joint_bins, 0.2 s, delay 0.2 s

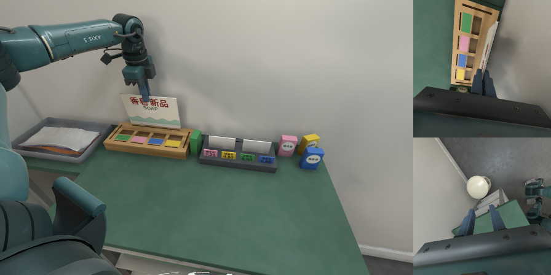R joints 84 57 -71 115 -99 102 147, 445 -263 185, 20 -8 -98, -98 3 -20, 32. L joints 119 65 -121 74 -81 85 116, 500 505 179, 9 5 -99, 93 34 10, 3. Torso joints 347. Base. Head 30 40. Camera 102 42 484, 66 38 -64, 50 -87 0

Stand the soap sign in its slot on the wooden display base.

128 129 128 129 128 128 128 75 130 132 128 133 125 126 132 8 128 128 128 128 128 128
